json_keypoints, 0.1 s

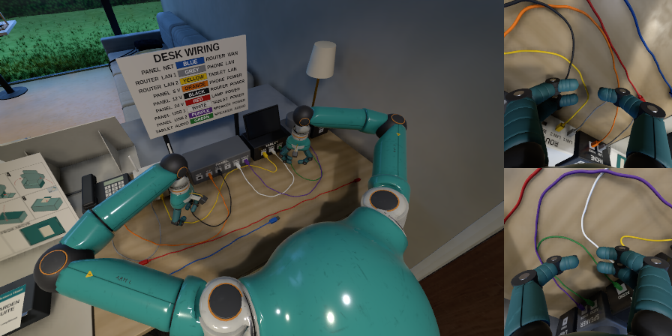R 475 -250 87, 4 -2 -100, 70 72 1, 23, tips 0 -21 130, 12 19 130, -12 19 131. L 452 222 91, 2 7 -100, -66 75 4, 25, tips 0 22 129, 12 -20 131, -12 -21 130. Base. Camera -22 227 754, 61 -33 -72, -49 -87 -1
{"right": {"points": [470.2, -247.8, 206.9, 459.8, -265.8, 86.8, 489.8, -235.1, 87.2], "thumb": [0.0, -20.9, 129.7], "index": [11.5, 18.9, 130.2], "middle": [-11.5, 19.3, 130.6]}, "left": {"points": [450.3, 213.9, 210.8, 437.6, 238.7, 91.9, 467.1, 204.8, 90.2], "thumb": [0.0, 21.7, 129.4], "index": [11.5, -20.3, 130.5], "middle": [-11.5, -20.5, 130.3]}, "base": [0.0, 0.0, 0.000]}

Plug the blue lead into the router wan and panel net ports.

{"right": {"points": [470.3, -247.4, 207.2, 459.9, -265.6, 87.1, 490.0, -234.7, 87.6], "thumb": [0.0, -20.8, 129.9], "index": [11.5, 18.8, 130.2], "middle": [-11.5, 19.8, 130.7]}, "left": {"points": [450.1, 214.2, 210.7, 437.5, 238.8, 91.8, 466.9, 205.1, 90.2], "thumb": [0.0, 22.2, 129.5], "index": [11.5, -20.9, 130.4], "middle": [-11.5, -20.3, 130.3]}, "base": [-22.2, 30.0, 0.000]}
